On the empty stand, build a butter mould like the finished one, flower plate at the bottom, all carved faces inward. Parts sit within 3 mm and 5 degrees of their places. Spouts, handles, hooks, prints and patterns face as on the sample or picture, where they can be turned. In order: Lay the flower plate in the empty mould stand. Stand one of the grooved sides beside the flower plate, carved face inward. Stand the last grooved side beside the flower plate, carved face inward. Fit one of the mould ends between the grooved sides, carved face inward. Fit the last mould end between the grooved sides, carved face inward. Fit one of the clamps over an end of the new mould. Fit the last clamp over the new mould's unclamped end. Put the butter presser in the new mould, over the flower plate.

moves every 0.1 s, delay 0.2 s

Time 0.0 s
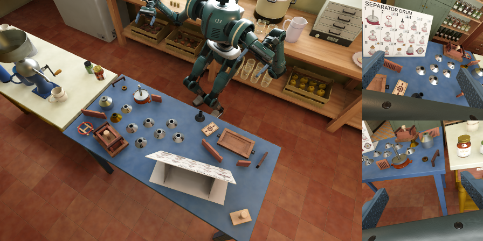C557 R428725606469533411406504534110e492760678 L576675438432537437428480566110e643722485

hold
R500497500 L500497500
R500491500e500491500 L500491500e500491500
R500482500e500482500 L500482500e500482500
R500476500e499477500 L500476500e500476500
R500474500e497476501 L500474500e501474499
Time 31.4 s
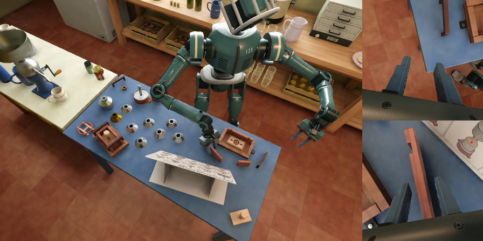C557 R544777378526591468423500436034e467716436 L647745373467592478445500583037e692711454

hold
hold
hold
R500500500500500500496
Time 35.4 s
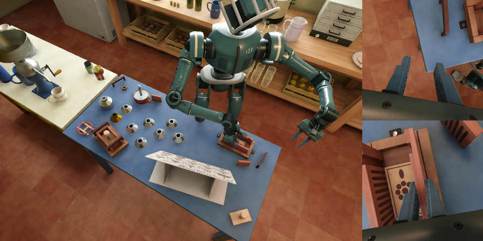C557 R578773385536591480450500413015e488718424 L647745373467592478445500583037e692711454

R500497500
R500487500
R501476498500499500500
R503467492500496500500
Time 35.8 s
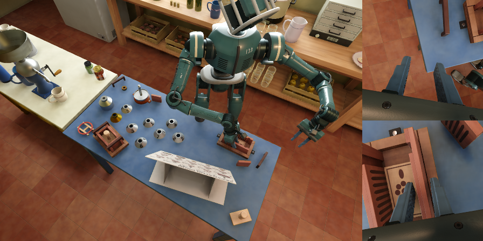C557 R578773385536591480450501413024e488718424 L647745373467592478445500583037e692711454

R504467484501492501512
R506477476501488502500
R508488470500485501500
R509496468500483501500
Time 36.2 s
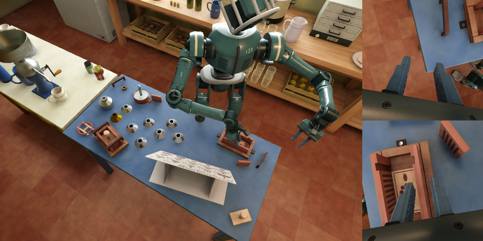C557 R579760380537591483458501409032e492710420 L647745373467592478445500583037e692711454

R508500467500483501500
R508505468500484501500
R507510471500486500500
R505514480499490499500
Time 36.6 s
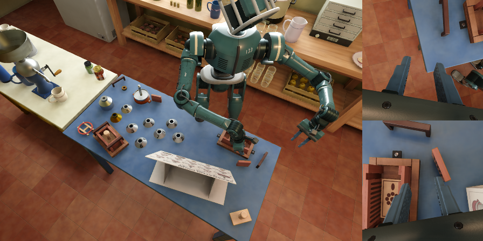C557 R583758366538592494481501402036e505707417 L647745373467592478445500583037e692711454

R502515489499494500500
R499510496
hold
R499501499
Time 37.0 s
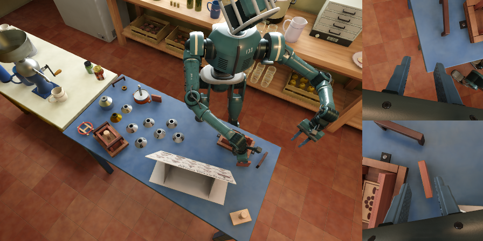C557 R585764359539592499495501400036e514708417 L647745373467592478445500583037e692711454

hold
hold
R504506500
R508513499499500500500
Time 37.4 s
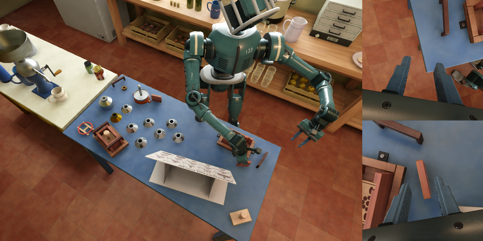C557 R585764359539592499494501400036e514708417 L647745373467592478445500583037e692711454

R507518499
R503518500
R500516500
R500514500
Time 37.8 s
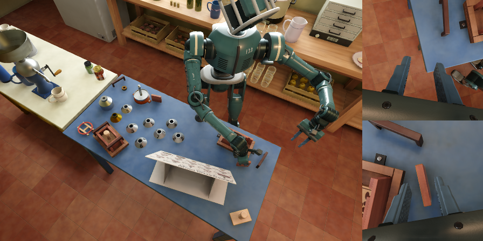C557 R587770358539592498494500400036e518711417 L647745373467592478445500583037e692711454

R500512500
R500510500
R500506500
hold
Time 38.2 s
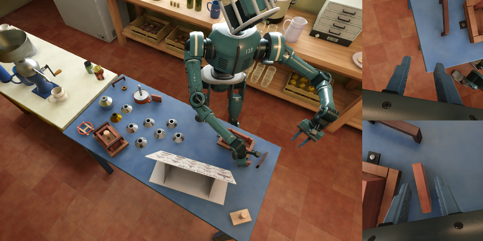C557 R587775359539592498494500400036e519713418 L647745373467592478445500583037e692711454

hold
R500500500500500500471
hold
hold
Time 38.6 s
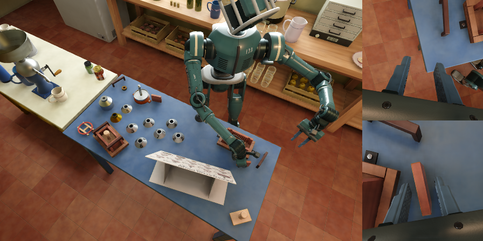C557 R587777359539592498494500400035e520713418 L647745373467592478445500583037e692711454

hold
hold
hold
hold
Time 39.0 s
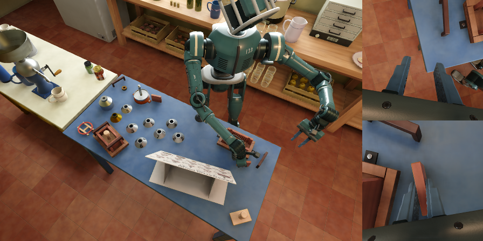C557 R587777358539592498494500400011e520713418 L647745373467592478445500583037e692711454

hold
R500487501500501500500
R499473502500503500500
R497463505501508500500
R496462510502514500500
R495469513502518500500
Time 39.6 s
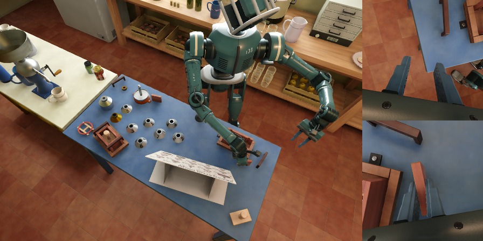C557 R587769359539592496491500400011e514710417 L647745373467592478445500583037e692711454

R495477513503519499500
R495482513503519499500
R495485513502519499500
R494488513502519499500
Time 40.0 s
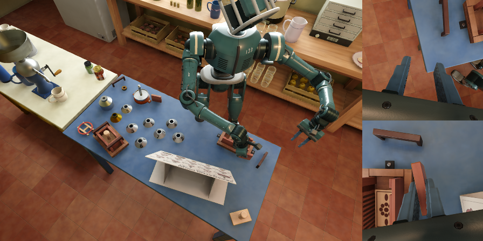C557 R585758364537592490469502405011e505706417 L647745373467592478445500583037e692711454

R494490513502519499500
R495492513502518499500
R495494513502518499500
R494495513502519499500
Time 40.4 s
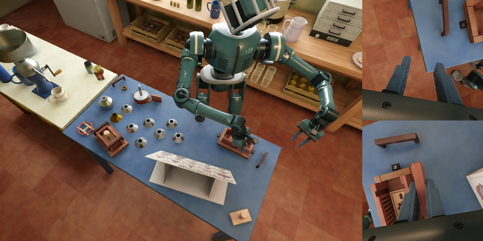C557 R582752369535592482443505418011e498704417 L647745373467592478445500583037e692711454

R494496513502519498500
R494498513502519498500
R494499514502519499500
R494499514501519499500
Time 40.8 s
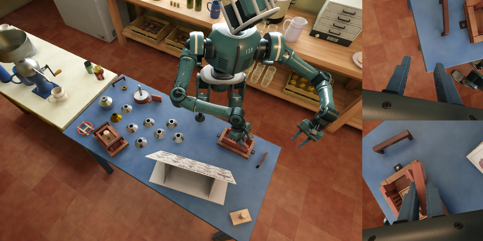C557 R579750376530592474421509439011e493704418 L647745373467592478445500583037e692711454

R494500513501519498500
R494500513501519498500
R494500514501519498500
R494500514501518498500
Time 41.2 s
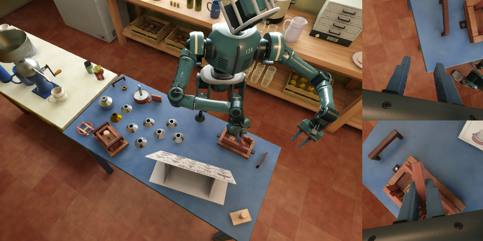C557 R577749381525592468409511461011e491705419 L647745373467592478445500583037e692711454

R493500514501518498500
R493500513501519498500
R494500513500519499500
R494500514500519499500
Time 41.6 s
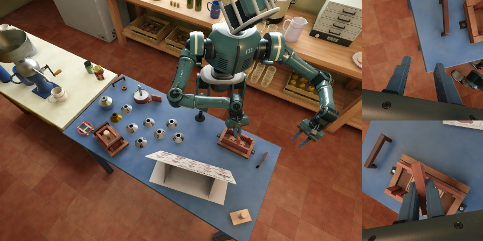C557 R574749387518591463402514487011e490707420 L647745373467592478445500583037e692711454

R494501515500519498500
R494501514500519498500
R493501514500519498500
R493503514500518498500
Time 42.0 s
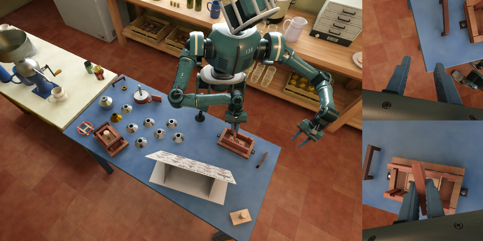C557 R571749394508591459403517519011e492710420 L647745373467592478445500583037e692711454

R494507514500517499500e505502499
R495511510499514499500e504496498
R497514506499509499500e502500500
R498510503500504500500e501503501
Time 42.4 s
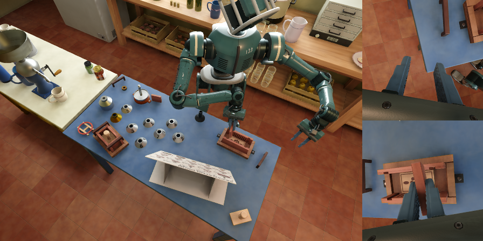C557 R569751399500591458411520541011e494711420 L647745373467592478445500583037e692711454

R500504501501501500500e501501500
hold
hold
R500500500
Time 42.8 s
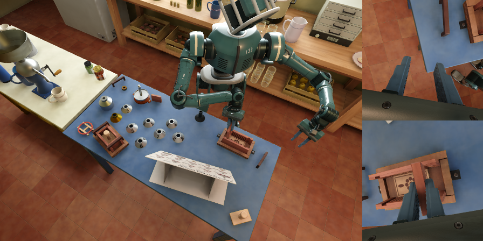C557 R568755401497590457415520549011e494711420 L647745373467592478445500583037e692711454

R499502500499500500500
R498504500
R498505500499500501500
R499505500
R500505500
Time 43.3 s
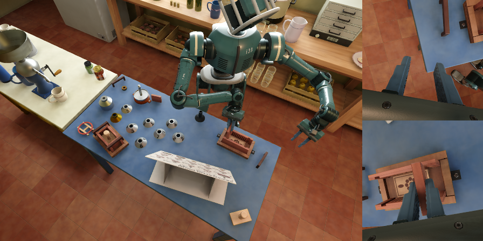C557 R568756401497590457415521548011e494712420 L647745373467592478445500583037e692711454

R500504500
R499502501
hold
R499500501
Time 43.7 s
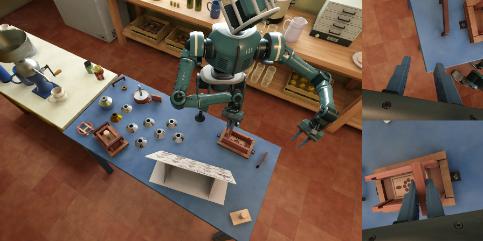C557 R567758401496590456415520548011e494712420 L647745373467592478445500583037e692711454

R500500500500501501500
R500501500502501503500
R502502499503500505500
R502503499504500507500
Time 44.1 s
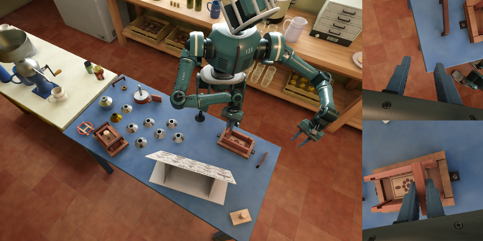C557 R567758401496590456415520549011e494713420 L647745373467592478445500583037e692711454

R502503499504500507500e514491494
R502503499504500507500
R502503499504500507500e515490495
R502503499504500506500
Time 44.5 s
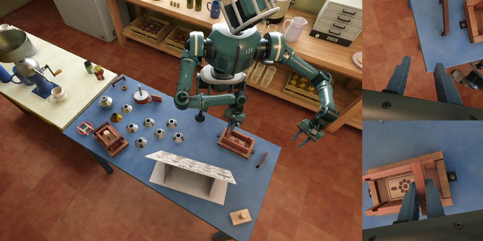C557 R568759400487591461414508550011e501710418 L647745373467592478445500583037e692711454

R501504499502500504500
R501506500
R500506500
R500506500
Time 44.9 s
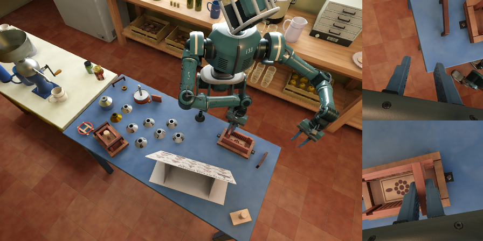C557 R569760400480592465413499550011e504708417 L647745373467592478445500583037e692711454

R500506500
R500506500
R500505500
R500505500
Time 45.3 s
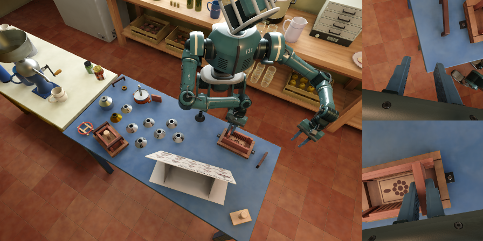C557 R569763400480592465413499550011e504710417 L647745373467592478445500583037e692711454

R500505500
R500505500501500500500
R500506500
R500506500
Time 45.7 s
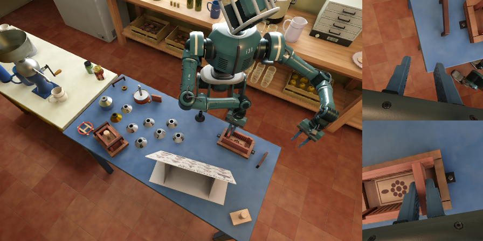C557 R569765400479592465413499550011e504711418 L647745373467592478445500583037e692711454

R500505500
R500505500
R500506500
R500506500
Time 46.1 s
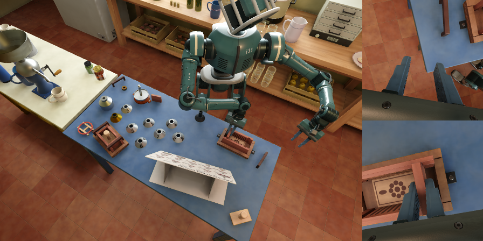C557 R569768400480592466413499550011e505712418 L647745373467592478445500583037e692711454

R500506500
R500505500
R500505500
R500505500499500500500
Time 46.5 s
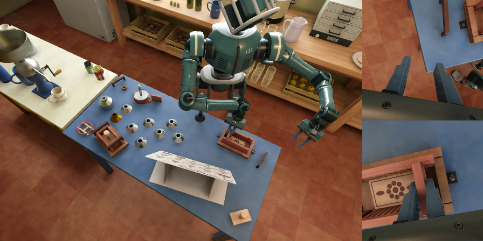C557 R569771400479592466413499550011e505713419 L647745373467592478445500583037e692711454

R500506500
R500505500
R500503500
hold
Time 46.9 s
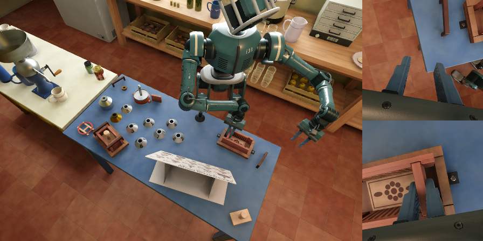C557 R569773400480592465413499550011e505714419 L647745373467592478445500583037e692711454

hold
R500500500
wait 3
R500500500500500500513
hold
hold
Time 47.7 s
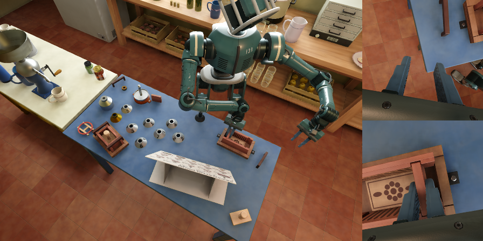C557 R569773400480592465413499550015e505714419 L647745373467592478445500583037e692711454

hold
R500499500 L500499500
R500489500 L495493501
R500477500 L487487502
R499462500500500499500e496476493 L474488503500502501500
